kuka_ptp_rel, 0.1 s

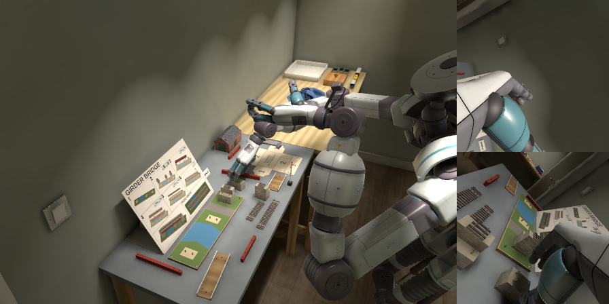R joints 92 47 -78 96 78 -39 -28, 812 -114 935, 35 2 -94, 35 93 15, 54, tips 21 21 153, 30 95 155, 6 95 154. L joints 78 33 -2 135 46 -90 133, 635 188 1489, 57 -82 11, -80 -51 31, 119, tips 21 14 152, 30 -130 154, 6 -130 154. Torso joints 475. Camera 504 1187 1939, 22 -81 -55, -97 -25 -2

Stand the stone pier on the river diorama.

R: PTP_REL {A1 -0.79, A2 -0.21, A3 -0.07, A4 -0.47, A5 -0.33, A6 0.65, A7 -0.38}
R: GRIP(43.8)
R: SET_middle({middle_x 0.0, middle_y -1.3, middle_z 0.0})
